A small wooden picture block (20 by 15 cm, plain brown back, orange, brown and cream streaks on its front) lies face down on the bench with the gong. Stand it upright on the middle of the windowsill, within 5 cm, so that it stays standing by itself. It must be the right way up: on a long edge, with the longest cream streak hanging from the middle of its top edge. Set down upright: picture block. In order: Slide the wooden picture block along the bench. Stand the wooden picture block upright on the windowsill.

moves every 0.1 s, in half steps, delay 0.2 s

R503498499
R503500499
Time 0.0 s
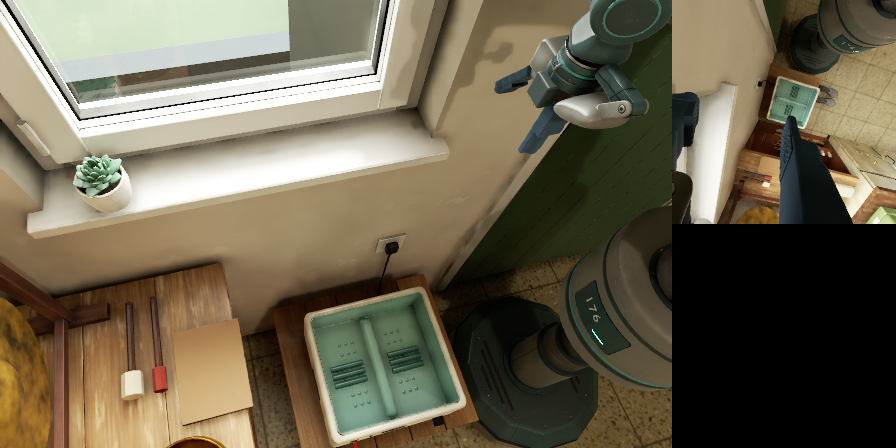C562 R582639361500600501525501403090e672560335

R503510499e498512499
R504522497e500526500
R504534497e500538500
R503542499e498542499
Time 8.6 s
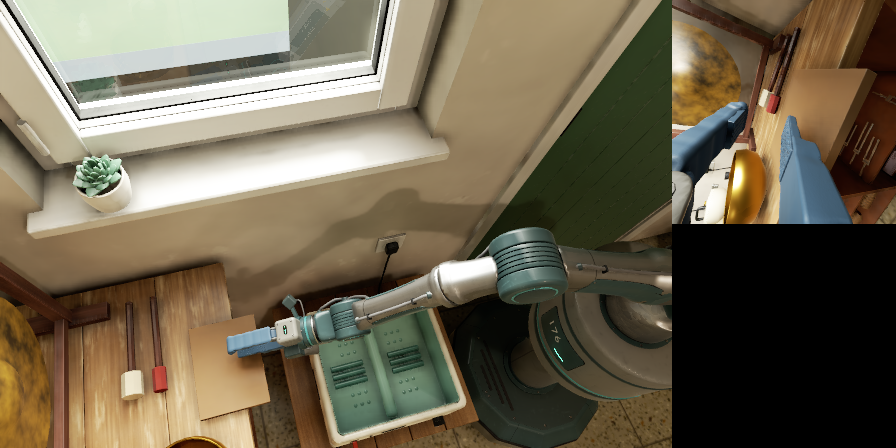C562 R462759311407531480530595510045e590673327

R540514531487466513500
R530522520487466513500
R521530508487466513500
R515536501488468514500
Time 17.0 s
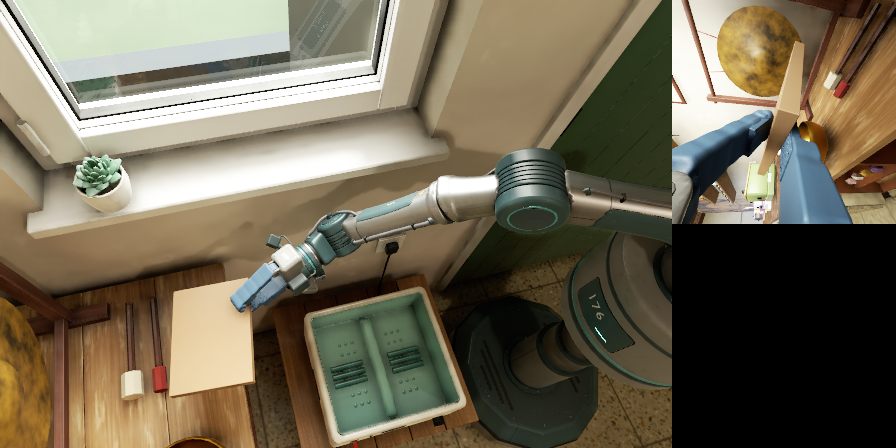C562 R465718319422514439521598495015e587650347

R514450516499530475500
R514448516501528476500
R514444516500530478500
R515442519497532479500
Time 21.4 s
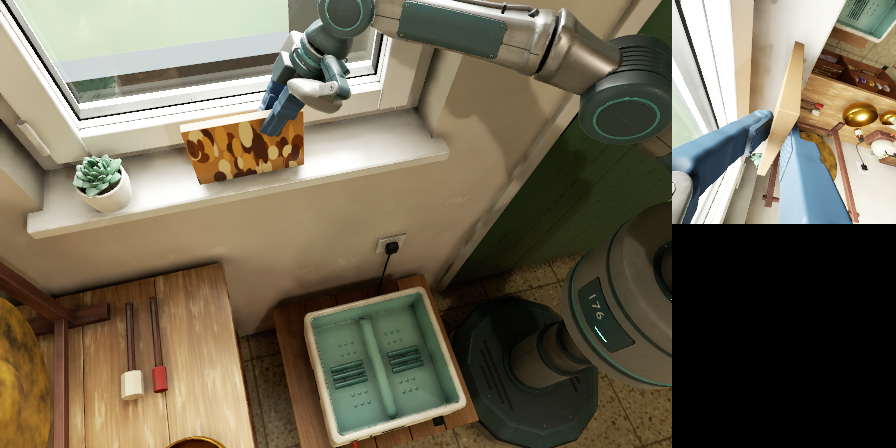C562 R481658379452587486526499403015e602607359

hold
hold
R504502497500500500530
hold
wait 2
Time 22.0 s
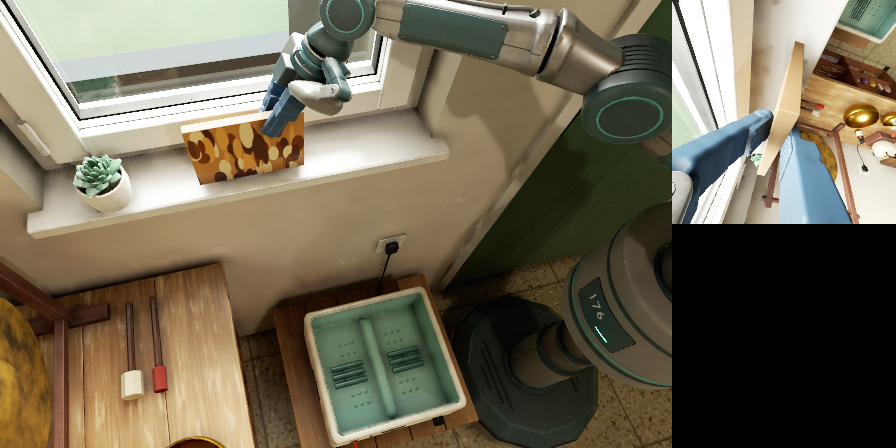C562 R481658380452587487526500403015e603607359

hold
hold
R510490494
R516480486
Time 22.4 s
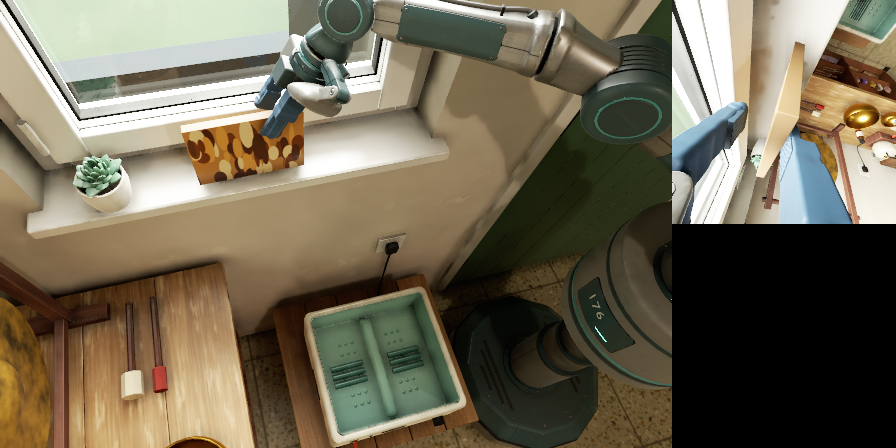C562 R481659380452587487526500403045e603607359

R523460485
R532438489
R542430488
R551432474501500498500
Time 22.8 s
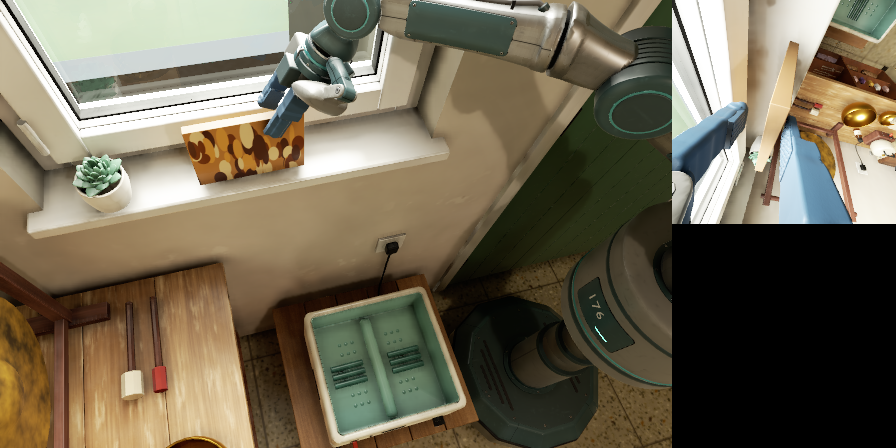C562 R483656378452587487526500403045e605602357

R557442455
R557454444
R550468449
R535478462
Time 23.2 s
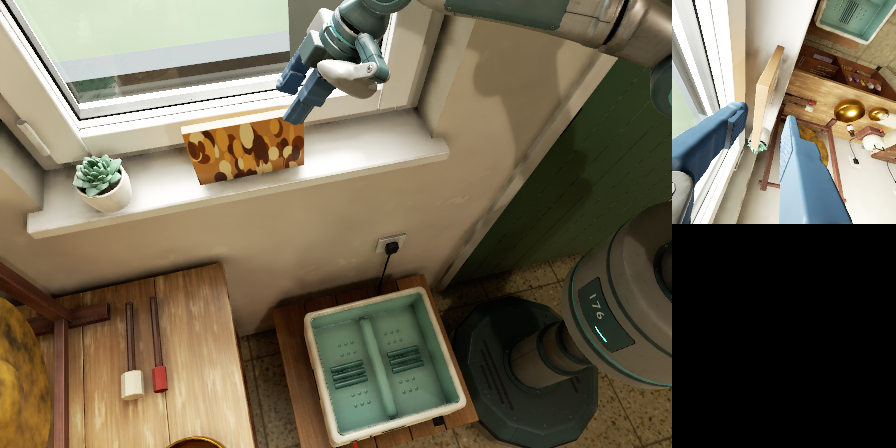C562 R493641372452587487526500403045e615588353

R521488477
R510494489500500500500
hold
hold
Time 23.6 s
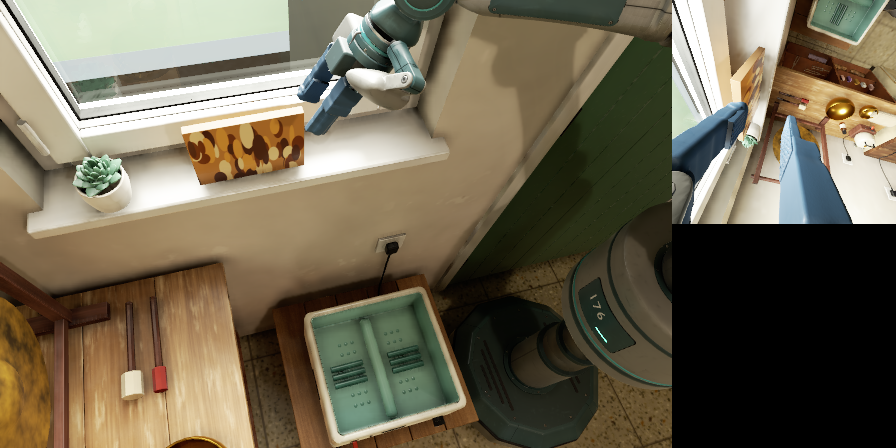C562 R501637364452587488526500403045e623579348

hold
hold
hold
hold
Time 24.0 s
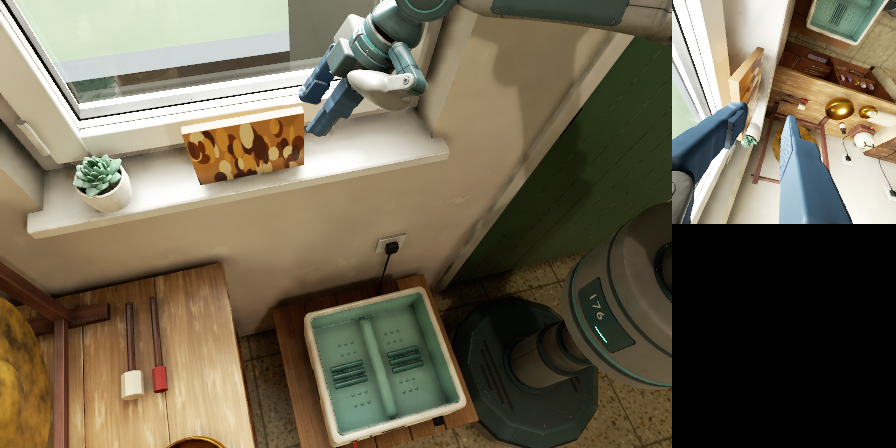C562 R501637364452587488526500403045e624579348

hold
hold
hold
hold
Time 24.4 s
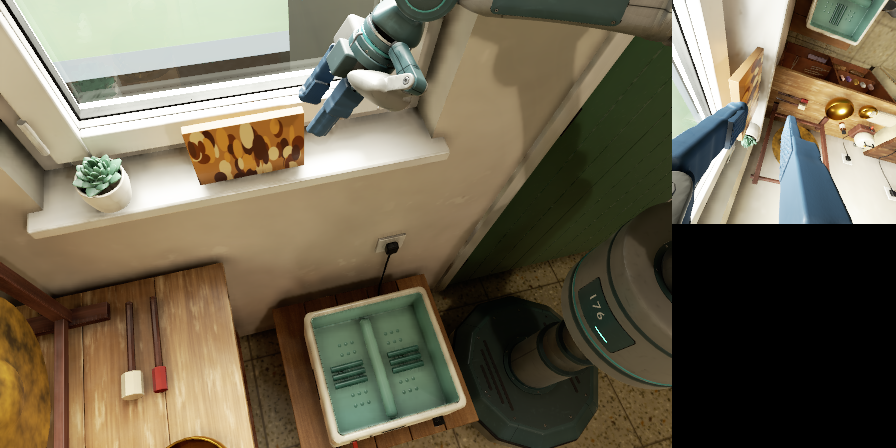C562 R501637364452587488526500403045e624579348

done
